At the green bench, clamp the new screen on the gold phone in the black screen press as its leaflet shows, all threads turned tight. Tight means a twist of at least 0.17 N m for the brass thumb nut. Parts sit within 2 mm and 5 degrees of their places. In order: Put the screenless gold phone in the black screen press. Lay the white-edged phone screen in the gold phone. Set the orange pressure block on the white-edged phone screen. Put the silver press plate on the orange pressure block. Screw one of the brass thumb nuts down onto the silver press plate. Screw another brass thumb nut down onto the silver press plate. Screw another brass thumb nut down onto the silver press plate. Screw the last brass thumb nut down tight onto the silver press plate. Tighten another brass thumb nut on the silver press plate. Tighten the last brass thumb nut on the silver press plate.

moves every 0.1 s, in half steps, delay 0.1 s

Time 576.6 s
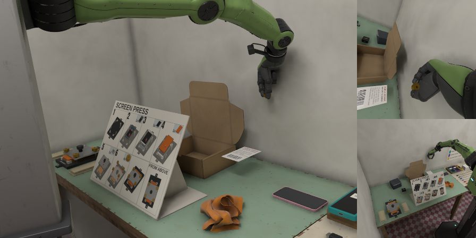C516 R564572543500600501498499600017t515531624i523563624m506565625r490543556e513497480

R498458499e501456498
R498468499e501464496
R498480499e501476498
R498490499
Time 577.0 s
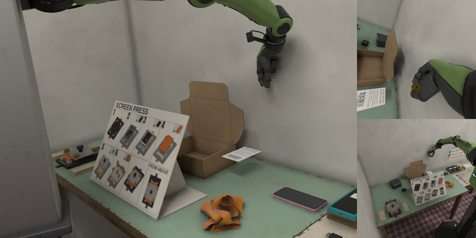C516 R563563543501600501499499600017t515531624i523563624m506565625r490543556e513487479

R500496500
hold
hold
hold
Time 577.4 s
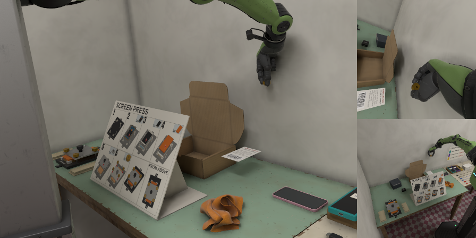C516 R563563543501600501499499600017t515531624i523563624m506565625r490543556e513486479

R485514494500492500500
R468534487497482500500
R449554478496470499500t499512496
R435562474496464499500
